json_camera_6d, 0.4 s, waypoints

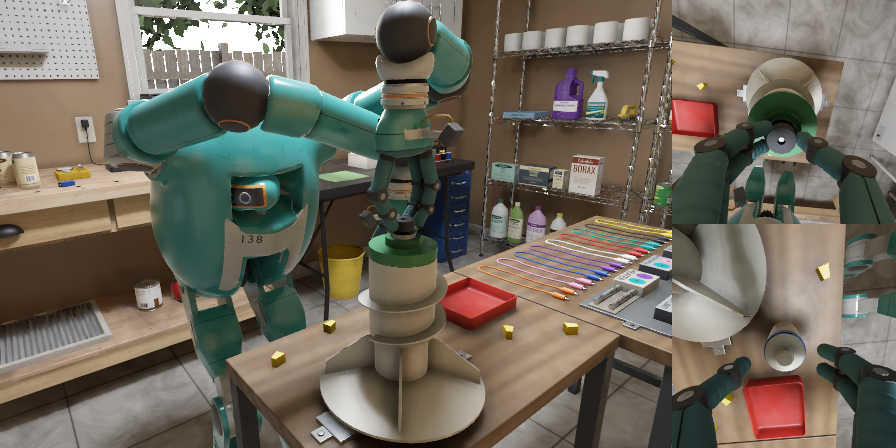R 118 90 844, 2 95 30, -56 -23 80, 72, tips 0 -45 145, 12 44 146, -12 44 146. L 92 -9 613, 3 95 30, -76 21 -61, 26, tips 0 21 145, 12 -21 146, -12 -23 147. Base. Camera 459, -3 -96 -29
{"right": {"position": [0.118, 0.090, 0.844], "rotation": [-0.830, 0.185, -0.527, -0.558, -0.234, 0.796], "gripper": 0.072, "thumb": [0.000, -0.045, 0.145], "index": [0.012, 0.044, 0.146], "middle": [-0.012, 0.044, 0.146]}, "left": {"position": [0.092, -0.009, 0.613], "rotation": [0.645, 0.210, -0.735, -0.763, 0.215, -0.609], "gripper": 0.026, "thumb": [0.000, 0.021, 0.145], "index": [0.012, -0.021, 0.146], "middle": [-0.012, -0.023, 0.147]}, "base": [0.000, 0.000, 0.000]}

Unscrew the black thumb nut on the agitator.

{"right": {"position": [0.119, 0.090, 0.844], "rotation": [-0.830, 0.185, -0.526, -0.557, -0.234, 0.797], "gripper": 0.073, "thumb": [0.000, -0.046, 0.145], "index": [0.012, 0.045, 0.146], "middle": [-0.012, 0.044, 0.146]}, "left": {"position": [0.093, -0.009, 0.612], "rotation": [1.000, -0.031, -0.002, 0.008, 0.296, -0.955], "gripper": 0.006, "thumb": [0.000, -0.015, 0.125], "index": [0.012, 0.008, 0.133], "middle": [-0.012, 0.008, 0.133]}, "base": [0.000, 0.000, 0.000]}
